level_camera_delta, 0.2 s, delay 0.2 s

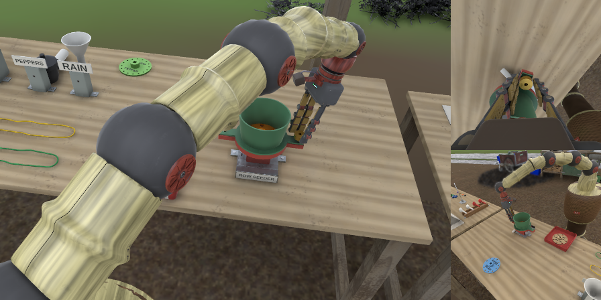R 248 711 794, -20 98 -6, 28 -1 -96, 35. Camera 829, 4 71 71, 100 -5 0

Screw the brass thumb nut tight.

R501501499501514500491
